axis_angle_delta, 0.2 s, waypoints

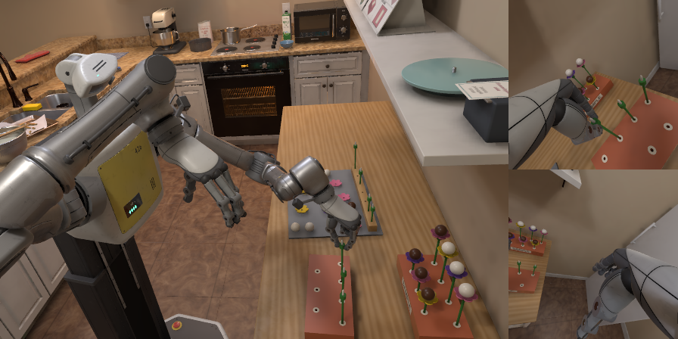R 464 -200 1348, 0 0 -100, 95 -32 0, 104, tips 9 -10 133, 25 112 135, 7 113 135, -11 113 131. L 678 96 1003, -2 -2 -100, -98 20 1, 3, tips 16 -36 134, 17 -63 135, 7 -49 67, -11 -46 60. Base. Camera 754 -713 1776, -31 79 -53, 95 30 -11

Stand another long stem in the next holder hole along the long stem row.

right position: 0.0 0.0 0.0; rotation: 0.54 0.01 0.84 0.5; thumb: 0.0 0.0 0.0; index: 0.0 0.0 0.0
left position: 0.0 0.0 0.0; gripper: 0.1; thumb: 0.2 -1.7 -0.6; index: 0.3 1.7 -0.6; middle: 0.0 0.1 0.1; ring: 0.0 0.0 0.0
base: 0.0 0.0 0.0
